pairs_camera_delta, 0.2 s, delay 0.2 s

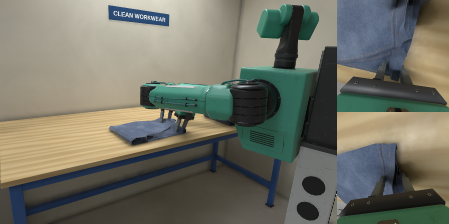R -22 59 1452, -17 98 -3, 78 16 61, 45. L 64 99 1329, -31 92 25, 79 10 60, 35. Base. Camera 1248, 5 -97 -25

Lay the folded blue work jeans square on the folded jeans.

R: position x=-2 y=+3 z=+0 rotation rx=+0.0 ry=+0.0 rz=+0.1 grip=-5 | L: position x=-2 y=+3 z=-1 rotation rx=-0.1 ry=+0.1 rz=-0.3 grip=-4 | base forward=+0 left=+0 turn_left=+0.0
